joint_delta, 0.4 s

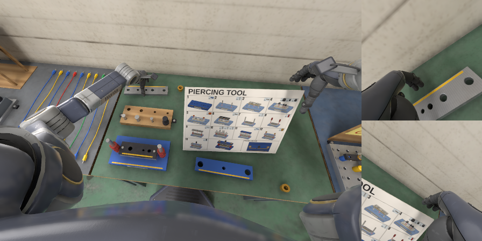R joints 70 63 -54 120 58 -101 27, 432 -300 326, 0 0 -100, 100 0 0, 96, tips 15 -12 123, 21 106 124, 4 106 125, -13 107 122, -28 104 102. L joints 47 55 -88 65 34 -46 40, 619 279 39, 0 0 -100, -99 -12 0, 82, tips 15 1 125, 24 -95 125, 7 -96 125, -10 -40 66, -22 -39 59. Torso joints 712. Base. Head 8 62. Camera 98 9 694, 46 7 -88, 14 -99 0

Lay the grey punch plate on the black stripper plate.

R499500500499500500500500t500500500 L496494499493492508502498t500498500i500503500m500502500r500500500l500500499 B500500500
